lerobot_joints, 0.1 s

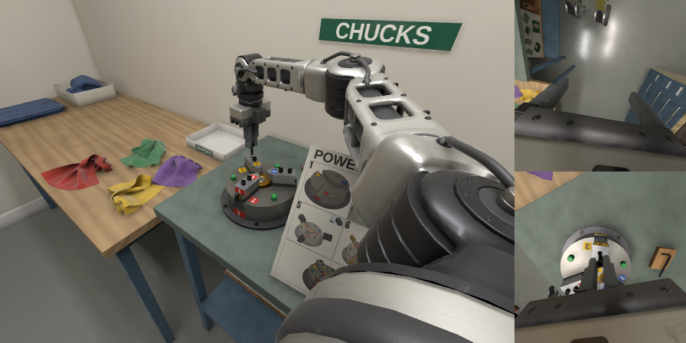R joints 100 62 -108 51 -81 86 -3, 485 -554 1020, 0 -1 -100, -15 -99 1, 12. L joints 154 38 -118 95 138 -102 50, 357 188 1307, 0 0 -100, 0 100 0, 110. Torso joints 469. Base. Head -53 36. Camera 93 -70 1359, 49 -65 -58, -79 -61 0
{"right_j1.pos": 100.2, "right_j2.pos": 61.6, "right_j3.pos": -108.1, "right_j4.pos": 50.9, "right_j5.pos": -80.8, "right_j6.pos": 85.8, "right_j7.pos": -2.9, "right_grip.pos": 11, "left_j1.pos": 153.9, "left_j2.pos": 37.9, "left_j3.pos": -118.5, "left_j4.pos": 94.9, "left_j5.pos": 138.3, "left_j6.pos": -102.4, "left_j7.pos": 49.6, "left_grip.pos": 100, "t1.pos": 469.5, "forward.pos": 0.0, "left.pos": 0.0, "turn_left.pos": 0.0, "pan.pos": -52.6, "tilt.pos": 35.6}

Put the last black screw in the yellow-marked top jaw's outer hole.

{"right_j1.pos": 100.1, "right_j2.pos": 61.6, "right_j3.pos": -108.1, "right_j4.pos": 50.9, "right_j5.pos": -80.8, "right_j6.pos": 85.7, "right_j7.pos": -3.0, "right_grip.pos": 0, "left_j1.pos": 153.9, "left_j2.pos": 37.9, "left_j3.pos": -118.5, "left_j4.pos": 94.9, "left_j5.pos": 138.3, "left_j6.pos": -102.4, "left_j7.pos": 49.6, "left_grip.pos": 100, "t1.pos": 469.5, "forward.pos": -0.1, "left.pos": 0.0, "turn_left.pos": 0.0, "pan.pos": -52.6, "tilt.pos": 35.5}
